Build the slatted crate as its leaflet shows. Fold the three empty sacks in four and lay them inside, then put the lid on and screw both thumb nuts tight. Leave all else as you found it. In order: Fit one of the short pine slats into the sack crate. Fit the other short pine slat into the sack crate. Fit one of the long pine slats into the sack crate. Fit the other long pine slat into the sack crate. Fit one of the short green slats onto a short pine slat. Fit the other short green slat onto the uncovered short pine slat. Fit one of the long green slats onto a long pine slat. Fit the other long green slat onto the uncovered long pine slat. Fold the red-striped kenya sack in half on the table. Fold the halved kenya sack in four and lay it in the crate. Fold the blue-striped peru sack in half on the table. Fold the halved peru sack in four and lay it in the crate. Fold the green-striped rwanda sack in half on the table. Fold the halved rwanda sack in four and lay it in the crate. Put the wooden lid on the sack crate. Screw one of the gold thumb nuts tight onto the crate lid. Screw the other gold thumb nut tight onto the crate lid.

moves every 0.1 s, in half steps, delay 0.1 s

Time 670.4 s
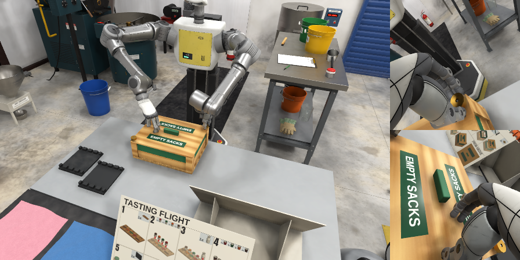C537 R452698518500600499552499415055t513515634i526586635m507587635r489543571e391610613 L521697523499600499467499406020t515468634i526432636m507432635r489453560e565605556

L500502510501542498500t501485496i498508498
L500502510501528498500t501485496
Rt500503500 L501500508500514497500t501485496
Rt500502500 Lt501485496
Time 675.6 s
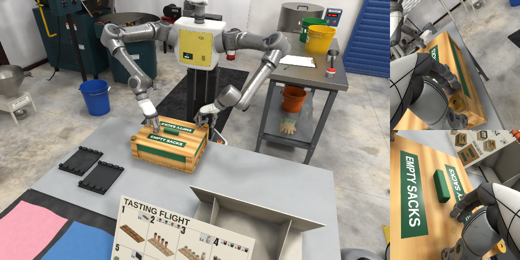C537 R452698518500600499553499415055t513515634i526586635m507587635r489543571e390610613 L521698523500600500597500477045t514480634i526419635m507419635r489457571e602600566

L499500504498426499500
L498500503498426499500
L495500504497426500500
L494500505498426499500
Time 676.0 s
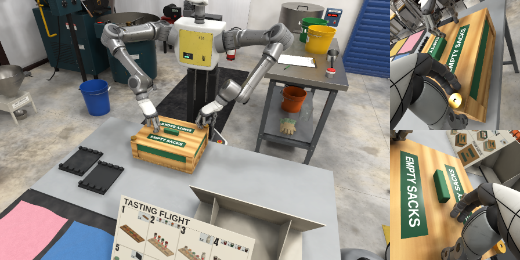C537 R452698518500600499553499415055t513515635i526586635m507587635r489543571e390610613 L522698523500600500593500537045t514480634i526419635m507419635r489457571e604591570

Rt500500499 L494500505500426500500e452488483
L495500504498426499500e459504481
L499502504498426499500
L499502504498428499500e468528476
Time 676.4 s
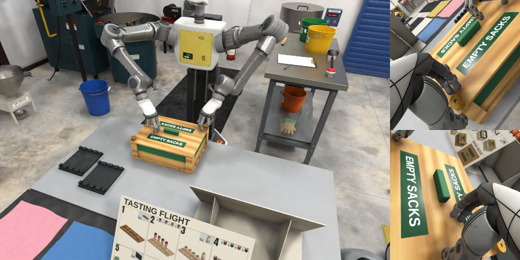C537 R452698518500600499552499415055t513515634i526586635m507587635r489543571e391610613 L521697523499600500560500580045t514480634i526419635m507419635r489457571e595582570

L498502506498426499500e478546470
L497504508500426497500e479558466
L497504508500426497500e474562465
L495504506500426500500e474570465
